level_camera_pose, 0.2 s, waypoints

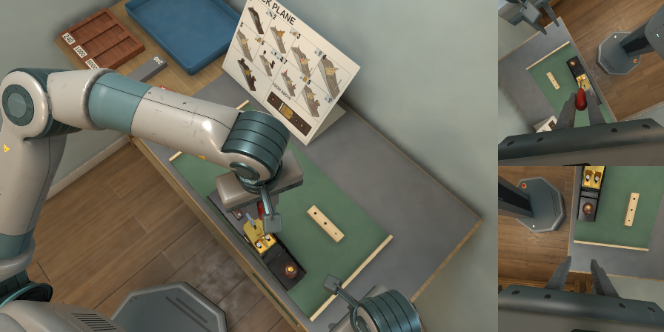R 202 820 -4, 0 100 0, 76 0 64, 48. L 24 651 192, 6 100 -2, -93 5 -35, 24. Base. Camera 1012, 0 92 40, 100 0 0
R550705249500600500576500564048 L506663298506600498407505465024 B500500500

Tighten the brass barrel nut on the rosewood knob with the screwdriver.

L515665286510599496422505437000
